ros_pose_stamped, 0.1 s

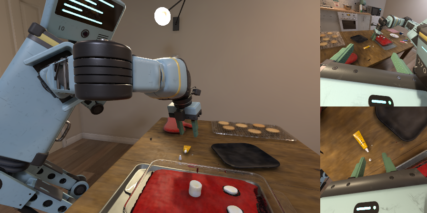R 480 -413 113, 32 7 -94, 41 -91 7, 48. L 413 92 318, 15 -97 -18, -99 -14 -5, 110. Camera 80 -885 331, 49 85 -19, 87 -50 1
right_pose: {position: {x: 0.4805, y: -0.4135, z: 0.1133}, orientation: {x: -0.963, y: -0.211, z: -0.166, w: 0.002}}
right_gripper: {position: 0.0483}
left_pose: {position: {x: 0.4130, y: 0.0923, z: 0.3183}, orientation: {x: 0.571, y: -0.514, z: 0.496, w: 0.404}}
left_gripper: {position: 0.1100}

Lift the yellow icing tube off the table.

right_pose: {position: {x: 0.4938, y: -0.3957, z: 0.0999}, orientation: {x: -0.947, y: -0.284, z: -0.146, w: 0.024}}
left_pose: {position: {x: 0.4130, y: 0.0924, z: 0.3183}, orientation: {x: 0.571, y: -0.514, z: 0.496, w: 0.404}}
